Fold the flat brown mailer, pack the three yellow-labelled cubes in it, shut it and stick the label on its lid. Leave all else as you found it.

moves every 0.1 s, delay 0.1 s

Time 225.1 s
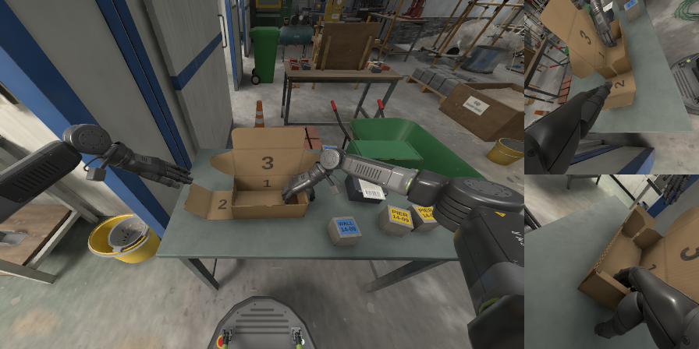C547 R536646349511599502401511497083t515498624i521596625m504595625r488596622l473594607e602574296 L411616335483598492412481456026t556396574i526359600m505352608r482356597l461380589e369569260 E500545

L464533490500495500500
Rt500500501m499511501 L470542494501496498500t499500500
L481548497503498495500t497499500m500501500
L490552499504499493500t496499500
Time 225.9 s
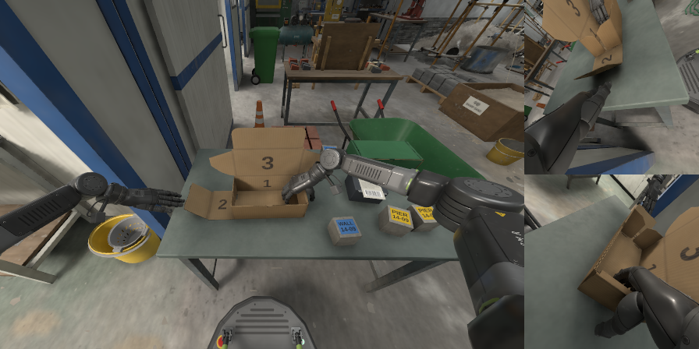C547 R536646349511599502401511497083t515497624i521596625m504595625r488596622l473594607e602575296 L404650333497600498411496455027t555396574i526359600m505349606r482356597l461380589e368576254 E500545

L535512509501509497500m500501500
Rt500501500 L536505511501511499500
L535501513500512501500m500497495
Rm498512501 L532500512500513501500m500495493
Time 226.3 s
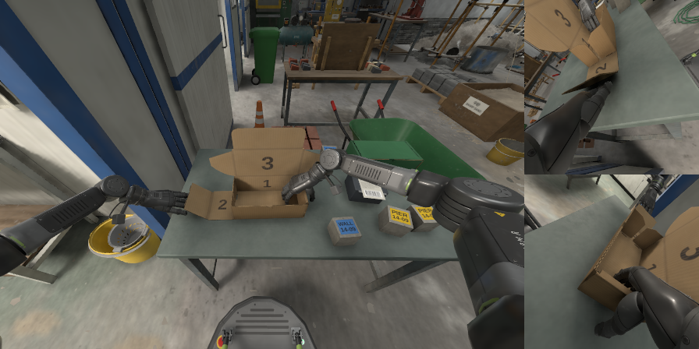C547 R536646349511599502401511497083t515498624i521596625m504595625r488596622l473594607e602575296 L417653337498600500405498469026t555396574i526359600m504350607r482356597l461380589e373583261 E500545

L530499512499513501500m500495493
L528499511499512502500i500498497m500496493
L522492511499510502500m500495493
Rt500499500m498513500 L514481510500509503500i501497496m500496494
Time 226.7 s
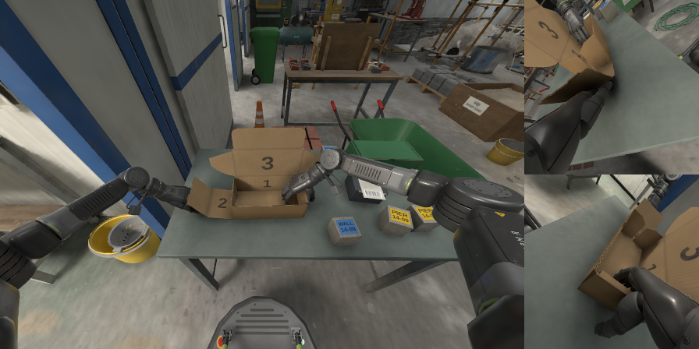C547 R536646349511599501401511497082t515498624i521596625m504595625r488596622l473594607e602574296 L426651341496600499401496483027t555396574i526360601m504348604r482357599l461380588e379586270 E500545

L508473509500508504500m500500499e504489515
L508470509500507505500r500498499e504487516
Rm498514500 L511472508499506505500m500501500e505488516
L515473507500505506500i500497496m500496495
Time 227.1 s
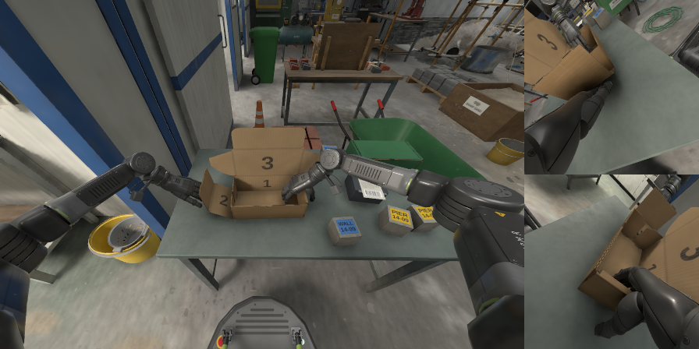C547 R536646349511599501401511497084t515497624i521596625m504595625r488596622l473594607e602574296 L430640344489599499401489493025t555396574i527360601m504351608r483356599l461379588e381582276 E500545

L519475505500504506500
L521477504500503506500r499498498
L524480502499502505500
L527484502499501505500m500497497r500501501
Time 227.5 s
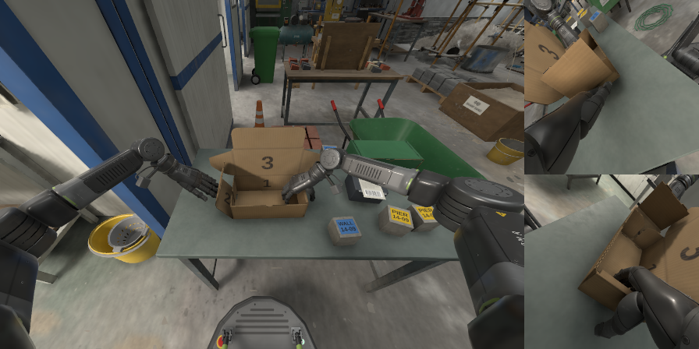C547 R536645349511599501401511497084t515497624i521596625m504596625r488596622l473594607e602574296 L436632345482598500402482497026t555396574i526360601m504350606r482355598l461379588e384579282 E500545

L522489501r500499498
L512495500500500501500m501497495r500500499
L502498500m501497496r500501500
Lm501497496
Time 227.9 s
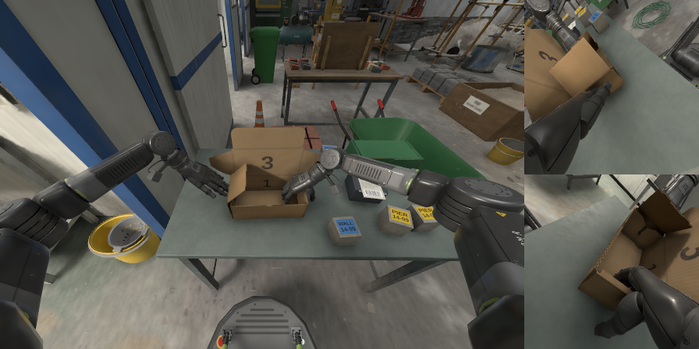C547 R536645349511599501401511497084t515497624i521596625m504596625r488596622l473594607e602574296 L442630346479598499402479497027t555396574i526360601m504349605r483360603l461379588e387578285 E500545

Lm501495494r500496495
Lm500495493
hold
Lm500498496
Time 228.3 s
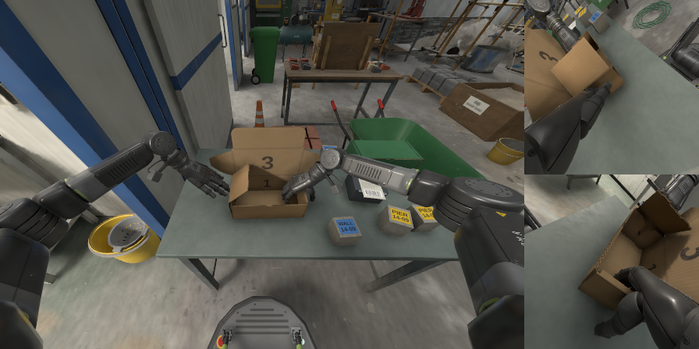C547 R536645349511599501401511497084t515497624i521596625m504596625r488596622l473594607e602574296 L442629346479598499402479497028t555396574i526359601m505346600r483358601l461379588e387578285 E500545

Rm499514501 Lm500496495
Lt502501501i500498497m500500501r500501501
Lt516514509i499504505m500503505
Lt522541526i497517515m499512512r501507506l501499499
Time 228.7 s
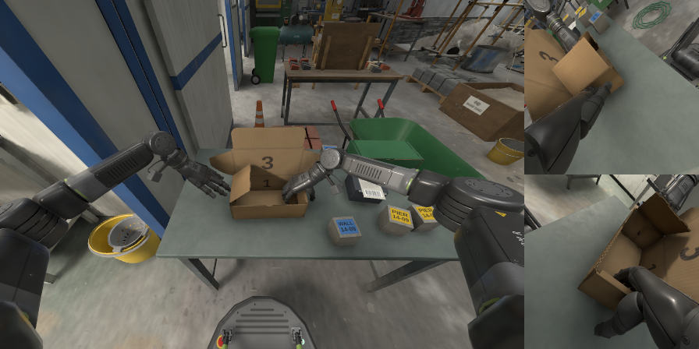C547 R536645349511599502401511497084t515497624i521596625m504596626r488596622l473594607e602574296 L442629346479598499402479497031t560399576i526361602m505347602r483360604l461379588e387578285 E500545

Rm498514500 Lt506570542i496524518m499531521r503519513l504506506
Lt466587541i496524515m500538518r504525514l508511510
Lt442576523i498517509m500525510r503521510l509511510
Rm498514499 Lt456544507i499511505m500515504l506507505
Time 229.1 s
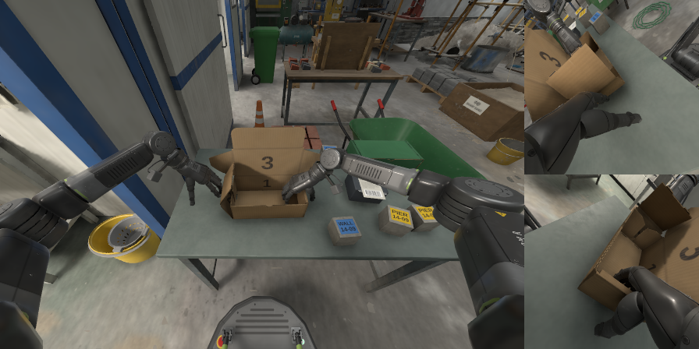C547 R536645349511599502401511497084t515497624i521596625m504596626r488596622l473594607e602574296 L442629346479598499402479497096t531499626i521390623m504387624r487388620l470392599e387579285 E500545

Lt479522497m500511501r501507502l503505503
Lt491508498m500510501
Lt493504499m500506500r500503500l501501501
Rm498514500
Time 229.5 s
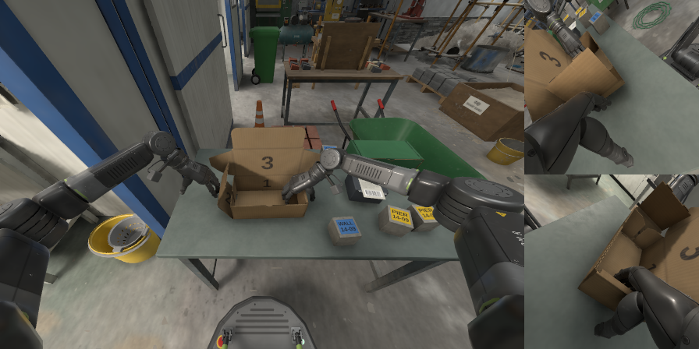C547 R536645349511599502401511497084t515497624i521596625m504596625r488596622l473594607e602574296 L442629346479598499402479497096t517512623i521394624m504398626r488393622l471395602e387578284 E500545

L500499500500500499500t498497501i500502501m500504500r500503500l501502501
L499498500500500495500t499492501i500508501m500507500r500508500l501506504
L498497500500500490500t500487501i500511501m500511500r500512500l500508504
L496497500501500487500t500487500i500512500m500512500r500512500
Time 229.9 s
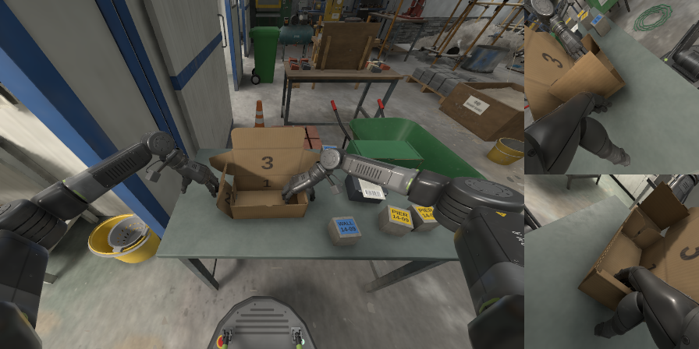C547 R536645349511599502401511497084t515497624i521596625m504596625r488596622l473594607e602574295 L442629346485599499401485497084t515504624i521403626m504406626r488402622l472402605e386579283 E500545

L496497500501500486500t500488500i500511500m500512500r500512500l500508503
L496496500500500486500t500488500i500511500m500505500r500512500l500509502
L497496500500500486500t500493500i500505500m500505500r500506500l500506501
L497497500500500487500t500495500i500504500r500505500l499501499
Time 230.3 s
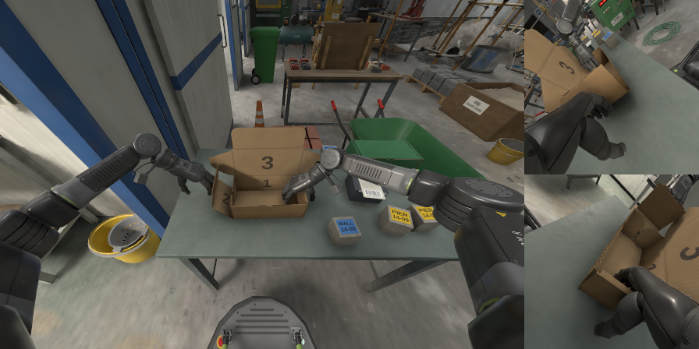C547 R536645349511599502401511497084t515497624i521596625m504596625r488596622l473594607e602574296 L441627346504600500400504497058t515489624i521416626m504417626r488416622l473417611e383581279 E500545

L498497500500500487500i500501500m500501500r500503500l499500498
L498497500500500486500t500488499i500506499m500503499l499500498
L500497500501500485500t500499500i500501500m500501500l499497498
L510497501501500484500i500501500l500499499
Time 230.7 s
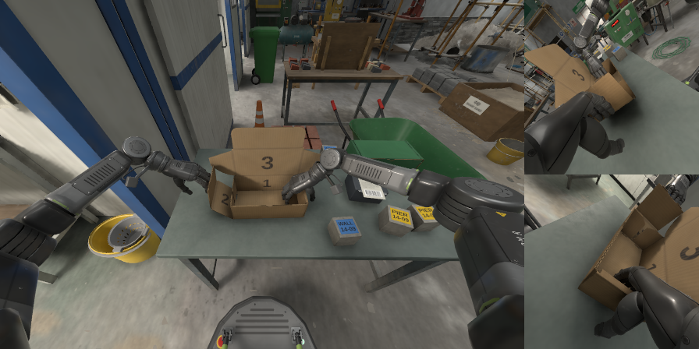C547 R536645349511599502401511497084t515497624i521596625m504596625r488596622l473594607e602574296 L442626345523597501403523497047t515482624i521420625m504420625r488419622l472417609e382585276 E500545

L522497501500500484500e506511499
L531495501500500486500e508510503
Rm498514500 L535494501500500490500
L537494501
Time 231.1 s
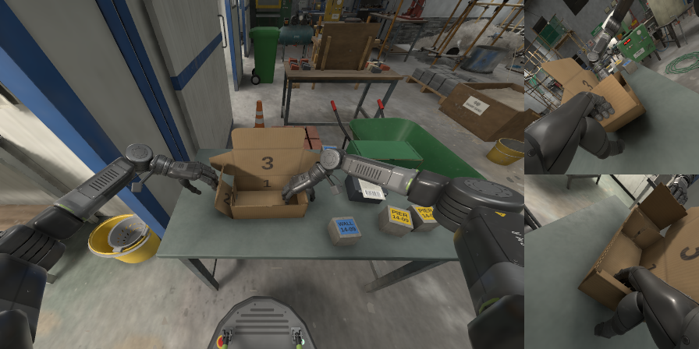C547 R536646349511599502401511497084t515497624i521596625m504596625r488596622l473594607e602574296 L452624346541591501409541497052t515486624i521420625m504420626r488419622l473417609e385589276 E500545

L538495501
L537499501
L537504501
L535509501
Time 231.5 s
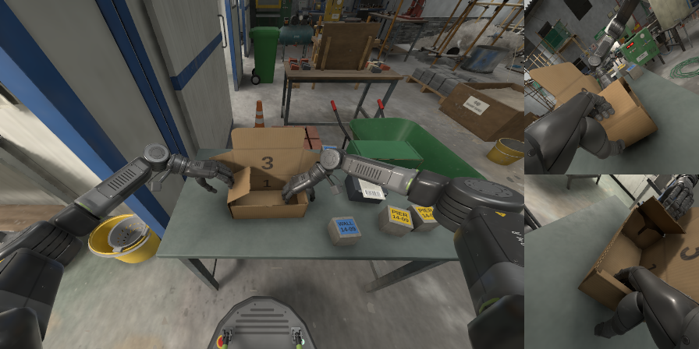C547 R536646349511599502401511497084t515497624i521596625m504596625r488596622l473594607e602574296 L467624346542591501409542497051t515486624i521420625m504421625r488419622l473417609e390592280 E500545

L531512501500500502500e514505511
L522514501500500508500m500498500e510498512
L512514501500500513500e507491513
L505513501500500516500
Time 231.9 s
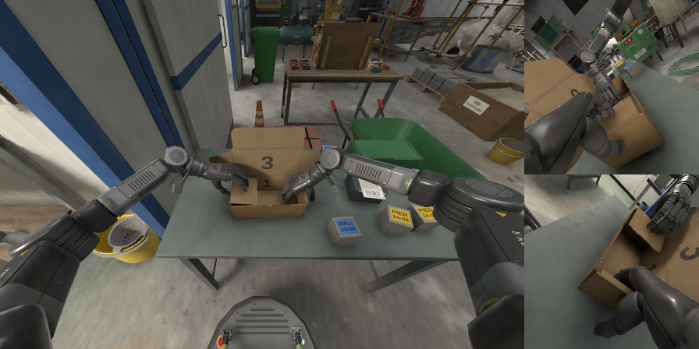C547 R536646349511599501401511497084t515497624i521596625m504596625r488596622l473594607e602574296 L476629347531595501405531497052t515486624i521420625m504419625r488419622l473417609e394591285 E500545

L504513501499500517500
L504514501499500518500m499500500
L504513501500500517500
Rm498513500 L502509501500500511500
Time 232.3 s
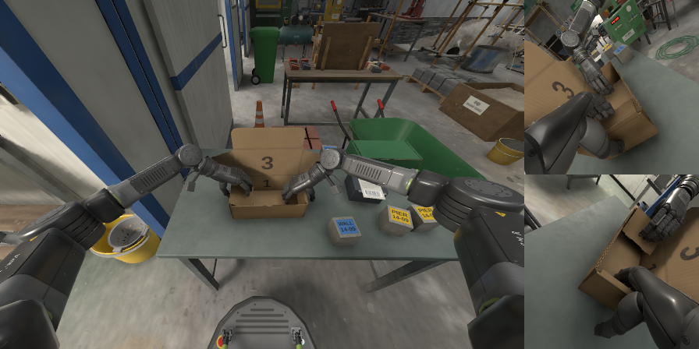C547 R536646349511599502401511497084t515497624i521596625m504596625r488596622l473594607e602574296 L477634347511599500401511497053t515487624i521419625m503419625r488419622l473417609e398588291 E500545

Lm500501500
Li500501500
hold
hold
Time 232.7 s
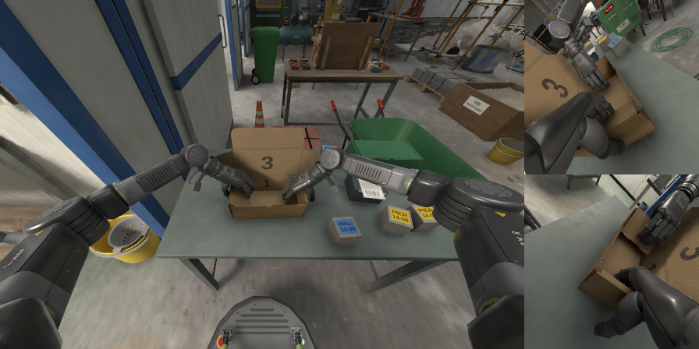C547 R536646349511599501401511497084t515497624i521596625m504596625r488596622l473594607e602574296 L477635347507600500400507497053t515487624i521420625m504420625r488419622l473417609e399587291 E500545

Lm501501500
hold
L499501500
L498501500
Lt499499500
Lt500499500
hold
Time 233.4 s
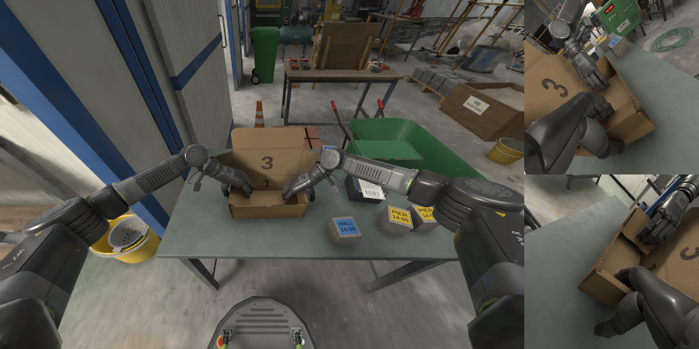C547 R536646349511599501401511497084t515497624i521596625m504596625r488596622l473594607e602574296 L477636347507600500400507497052t515487624i521420625m504419625r488419622l473417609e399587291 E500545

hold
L497507500t500495500r500506500l500507500
L496514500500500499500t500489500r500511500l500513500
Rm498512500 L495518500499500498500t500488500m499500500r500512500l500513500
L496516500497500498500t500499500r500501500l500499500
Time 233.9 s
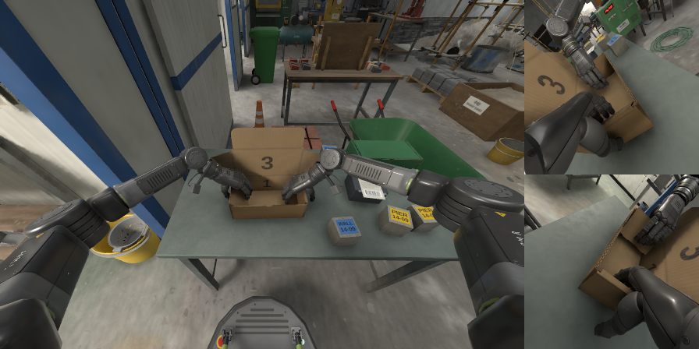C547 R536646349511599502401511497084t515497624i521596625m504596625r488596622l473594607e602574296 L475640347509600499400509497043t515478625i521420625m504420625r488429622l473430609e399589290 E500545

L496515500496500498500t501496499i500504500m500502500
Rm498512501 L497514499496501499500t501496499i500505500
L497509500t501492498i500507499m500505499r500502500l500501500
L498503500499500500500t500492498i500507499m500505499l500503500
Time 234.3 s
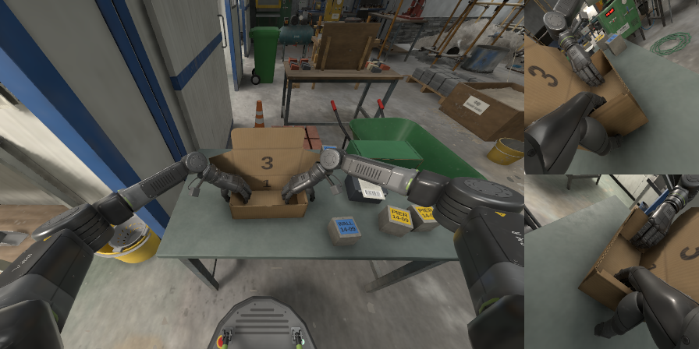C547 R536646349511599502401511497084t515497624i521596625m504596625r488596622l473594607e602574296 L475644347510599495401510497037t516475624i521424625m504422625r488424622l473424609e401591290 E500545

L499501500t500492498i500507499m500505499r500503499
Lt500491498i500507499m500504500r500503499l500502500
Lt501490498i500507499
Lt501489498i500507499m500503500l500501500
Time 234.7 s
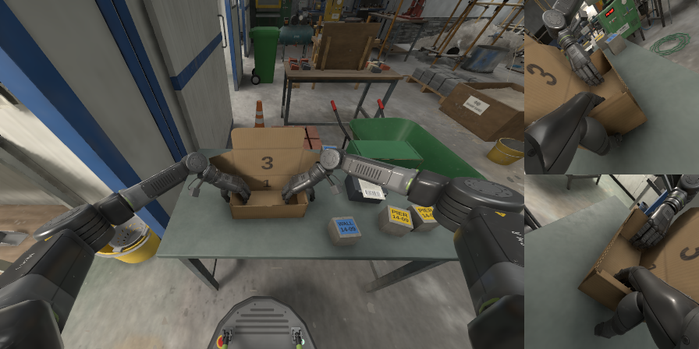C547 R536646349511599502401511497084t515497624i521596625m504596625r488596622l473594607e602574296 L474645346510599495401510497033t515473623i521427625m504426625r488426621l472427609e401592290 E500545

Lt499496501i500506500m500507500r500507500l500501500
Rm498513500 Lt500486500i501506501m499506502r499506502
Lt499486500
Lt500481497i500505500m500504500
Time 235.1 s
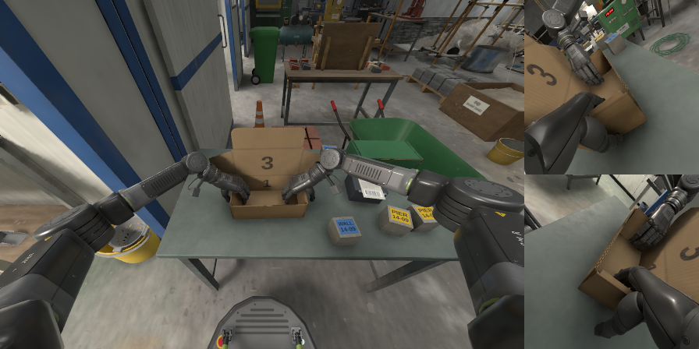C547 R536646349511599502401511497084t515497624i521596625m504596625r488596622l473594607e602574296 L474644347510599495401510497028t515472626i522429626m503429627r487430623l472428609e400591290 E500545

Lt500474493i500505500
Lt500474493r500503499
Rm499513500 Lt499474492i500505500
Lt499474492
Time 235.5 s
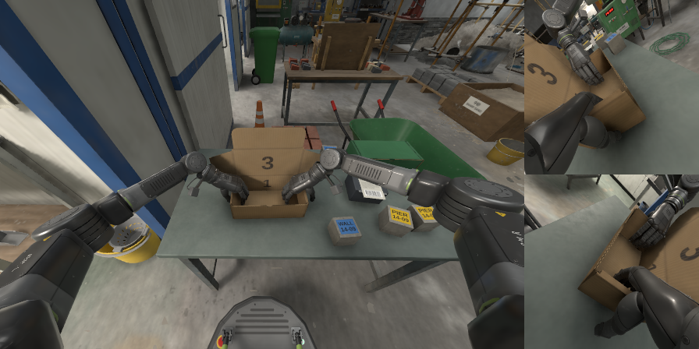C547 R536646349511599502401511497083t515497624i521596625m504595625r488596622l473594607e602574296 L474645347510599495400509497024t514468626i522430627m503429627r486430623l472428609e401591290 E500545

hold
hold
Rm499514499
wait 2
Lt500478492i499509499m501509499r501509499
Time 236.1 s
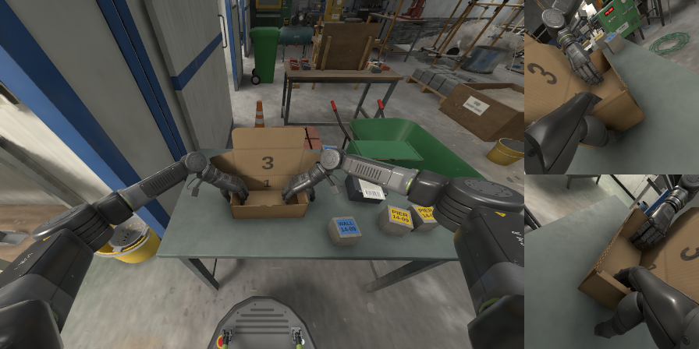C547 R536646349511599502401511497084t515497624i521596625m504596625r488596622l473595607e602574296 L474644347509599495400509497023t514467626i522430627m503429627r486430623l472428609e401591290 E500545

Rt500501500 Lt500477492i499508500m500508500r500508500
Rm499514500 Li500506500
Lm500503500r500503500
Li500504499
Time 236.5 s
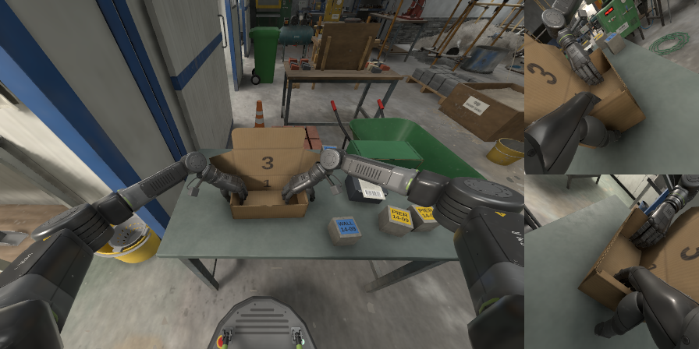C547 R536646349512599502401512497083t515498624i521596625m504596625r488596622l473595607e602574296 L474644346509599495400509497019t514467626i522434628m503434628r486434624l472428609e401591290 E500545

Li499505499
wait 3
Lt501477492i500511498m501510498r502512496
Rm499514501 Lt501476492i500513497m501512496r502513496
Li500511497m500510496r501510496
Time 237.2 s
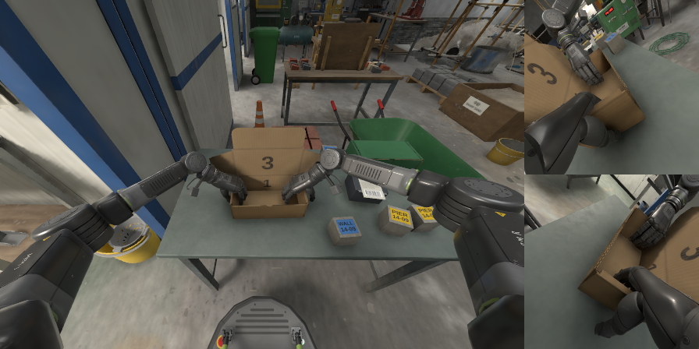C547 R536646349511599502401512497083t515498624i521596625m504596625r488596622l472595607e602574296 L474645346509599495400509497015t514468626i522438627m504438628r487439623l472428609e401591290 E500545

Lt500475491i499507498m500505498r500506498
Li499505499m500503499r500504498
Lt501475491
Rm498515500 Lr501504499
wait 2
L505503501
L505505501
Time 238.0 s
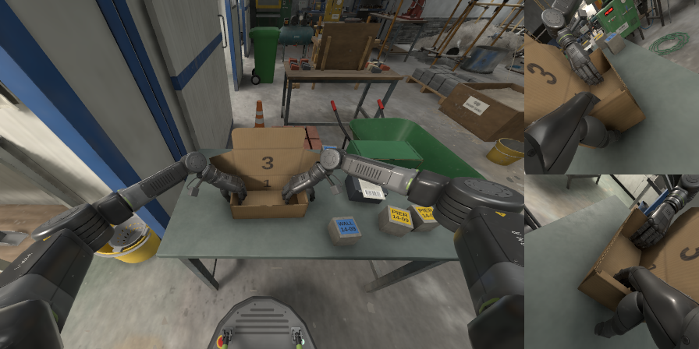C547 R536646349511599502401511497083t515498624i521596625m504596626r488596622l472595607e602574296 L474645347509599495400509497013t514467626i521440627m504439627r487440623l472428609e401591290 E500545

Rm499515499 L505507501
L505508501
Rm499515499 L505510501
R500509499 L505512501
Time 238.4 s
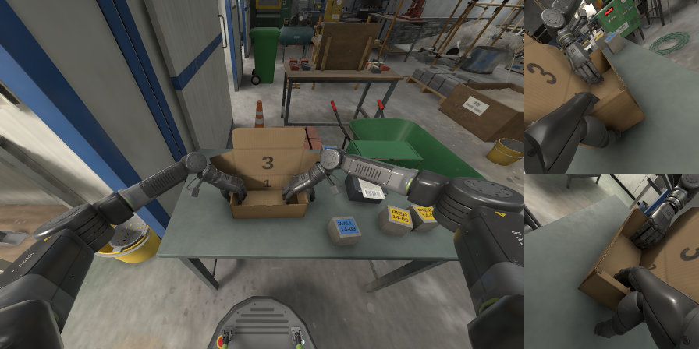C547 R536646349512599502401512498083t515498624i521596625m504596625r488596622l472595607e602574296 L474645347509599496400509497012t515467626i521441627m504440627r487441623l472428609e401592290 E500545

Rm499515499 L505514500
L505515500i500505499m500503499
Li500506498m500505498
Rm500512500 L504514500i500507498m500506498r500503499
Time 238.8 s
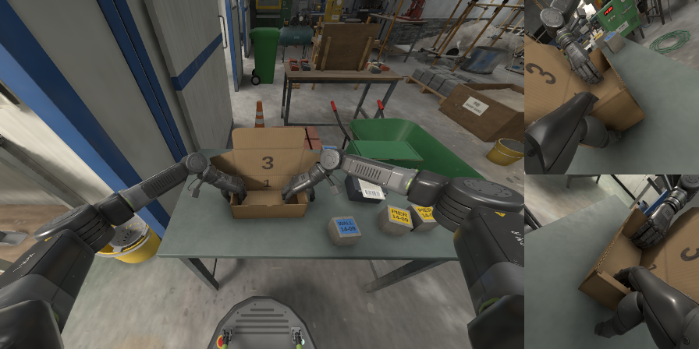C547 R536646350512599502401512498085t515498624i521596625m503600625r488596622l472595607e602575297 L474646348509600497400509498011t515467626i521443627m504442626r487442622l472428609e401592291 E500545

Rt500499500m500510500 Li499507498m500506498r501505498
Rm501507501 Lr501506497
Rm501504501 Lr501507497
Rt500505501i500497501m501499501r500497500l500499500
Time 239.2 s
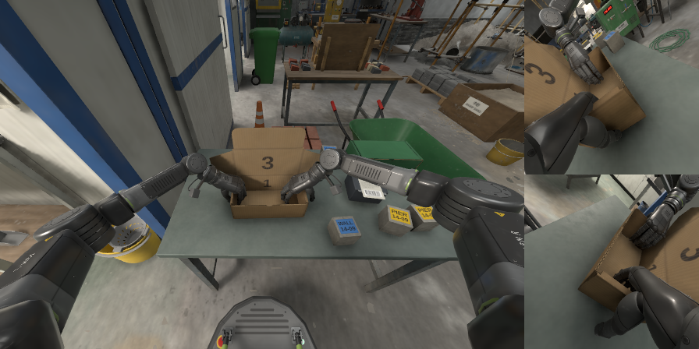C547 R536646350511599502401511498088t515497624i521596625m503604625r488596622l472595607e602575297 L474646348509600498400509498007t516468626i521446626m503446625r488447620l472428609e401592291 E500545

Rt500510501i500494501m501496501 L504514499
Rt500515501i500492501m500494501 L504515499
Rt500512500m501494501 L504517499i500505498m500504498
Rt500506500m501494501r500498500l499502499 L504518499i500506498m501505498
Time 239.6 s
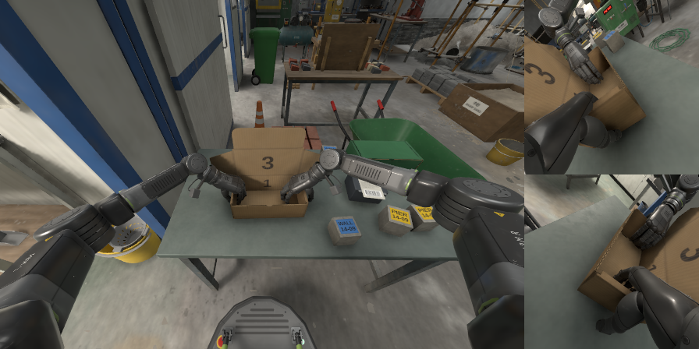C547 R536646349511599502401511497074t515508625i521592626m503603624r488593621l473591609e602575296 L474646348509600498400509498006t516468626i521447625m504447625r488448620l471428609e401592291 E500545

Rt500499500i500497500 L504519499i500507498m501506498
Rt500495500i500499500m500496501
Rt500494500 Li499506497
Rt500495500i501501500m500499501
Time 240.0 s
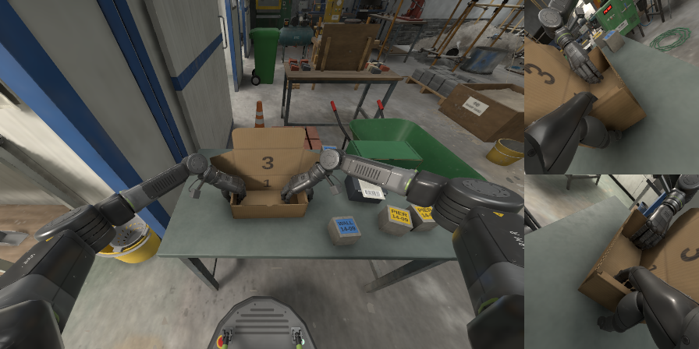C547 R536646350511599501401511497074t515506625i520590626m504600624r488592621l473589609e602575297 L474646348509600499400509498005t516469626i521450625m504449624r488449620l471428609e401592291 E500545

Rt500496500i501502500
hold
Rt500498500
L503519498
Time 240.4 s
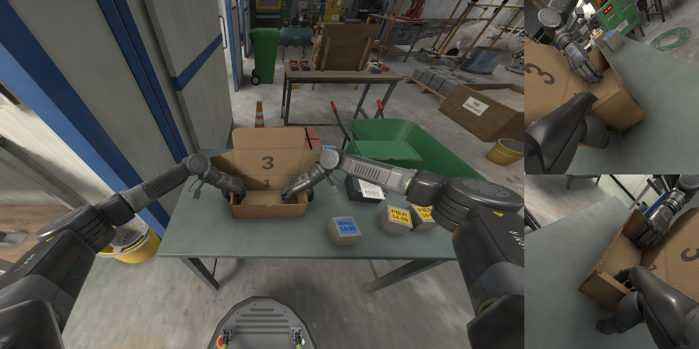C547 R536646350511599501401511497078t515503625i521590626m504601624r488592621l473589609e602575297 L474646348509600499400509498005t516469626i521450624m504450624r488449620l471428609e401592291 E500545

L503520498
Rt501499500m500499501 L503521498
hold
Ri500502500
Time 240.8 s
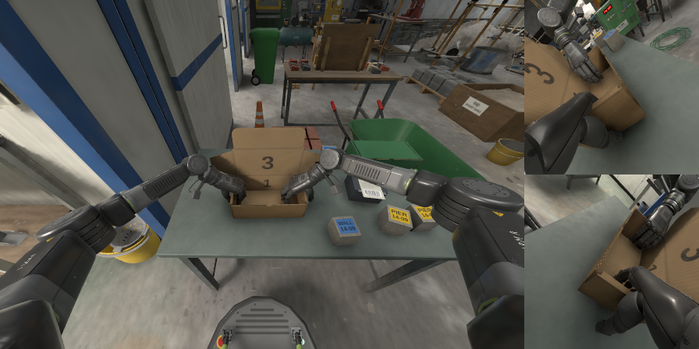C547 R536646350511599501401511497079t515501625i521590626m504601624r488592621l473589609e602575297 L474647348509600499400509498005t516469626i521450624m504450624r488449619l471428609e401592291 E500545

hold
hold
R502502500 L502519498t499481495i500504499m500503499l501500500
R502494499t500496500i501506500m500501501r500504501l499506498 L502518498t500494499i500501500m500501500r500501500l501500500
R501475498t500491499i501511499m500503501r500508500l500509497e506482501 L502516498t500501500i500499500m500499500r500499500l500499500
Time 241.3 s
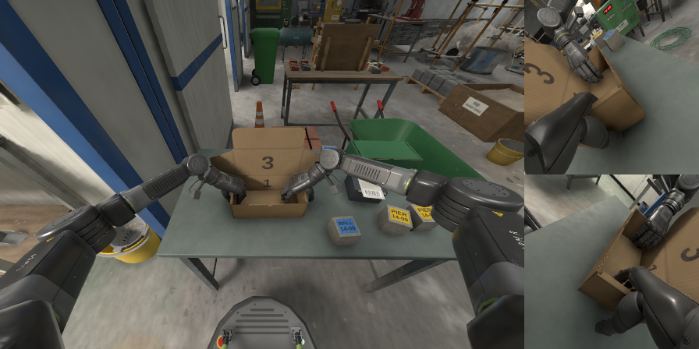C547 R536645349512599501401512497081t515501625i521592626m504601625r488592622l473590609e602574297 L474647348509600499400509498005t516470626i521450625m504450624r488450619l471428609e401593291 E500545

R500456496t500488498i500511499m500505500r500511500l499512494e510474499 L501515498t500501500i500498500m500498500r500498500l500498500
R501445494m500504500r500509500l499510495e512471497 L500513497t500500499i500497500m500497500r500497500l500497500
R502447492499502499500i500504499r500507500l499506497e512474495 L500510497t500501499i500497500m500497500r500497500l501497500
R507456493500506500500l499505497e514479492 L500503496t500503499i500492500m500491500r500493501l501494500
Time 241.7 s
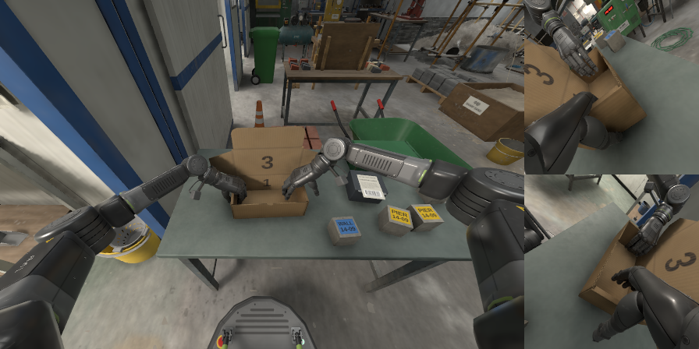C547 R537629346514599501401514497096t515488623i521604625m504606625r488604622l472601604e606564295 L475647348510599499401510497011t516473626i521448625m504448624r488447619l470426609e401593289 E500545

R512467494500510501500e518483487 L499493495t499506498i500486500m500488500r500487502l501489500
R517479494500513501500 L500476493t499510499i500483501m500484501r499483502l501485500e492487502
R521486493501516501500 L500458492t499512499i500481501m500482501r499482501l501485498
R523490492501518502500 L500446491t500514500i500482501m500485501r499481500l501487496
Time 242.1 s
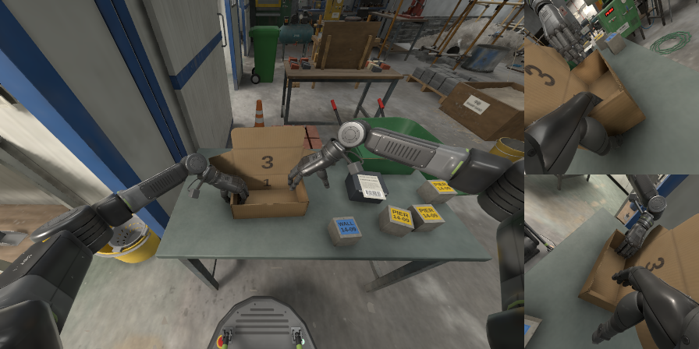C547 R541617343513599499401513511096t515488623i521606624m504606625r488607622l472602604e614558287 L475641345510599496401510497035t515482625i521431625m504432625r488431622l471411609e398588288 E500545

R525493492501519502500 L498447490499499500500t500515500i500482500m500484500r500485501l501488494
R525495494501520502500 L492455491500495500500t500516500i500483500m500482500r500483500l500490495
R526496495502520501500 L484465493500491500500t501514500i500483500m500479500r500485499
R525496494502520501500 L475476494500487500500t500514498i500487499m500481499r500482499
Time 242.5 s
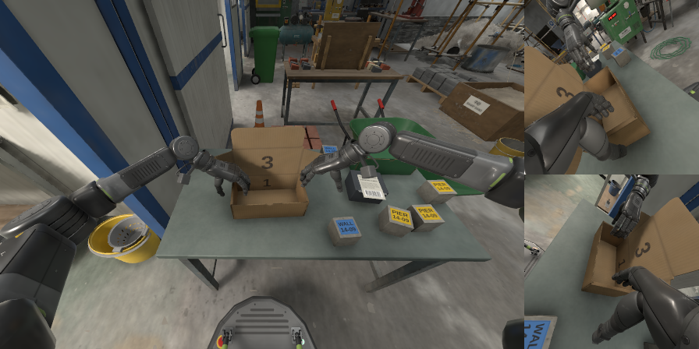C547 R551614341510599498408510537096t515488623i521606624m504606625r488607622l472602604e622557277 L473622342510599496401510493078t515501625i521407626m504409626r487409622l472398603e391581287 E500545

R525495493501519501500 L470483494500484500500i500493499m500488500r500487500e472485478
R525494493501520502500 L466487494500482500500i500495499
R525494494501520502500 L465489495500482501500
R525495494502520501500 L464491495500481501500
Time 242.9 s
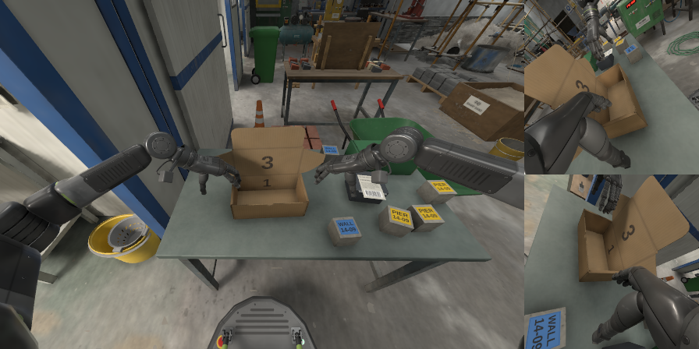C547 R561613339507600498421507561096t515488623i521606624m504606625r488607622l472602604e629556267 L461615340511599499405510472096t515512623i521395625m504393626r487393622l472395602e380576278 E500545

R525495494501519501500 L465491495501481501500
R525495494501519501500 L465491495501481501500
R525494494501520502500 L465490495501481501500
R525495494502520501500 L465490495500481501500
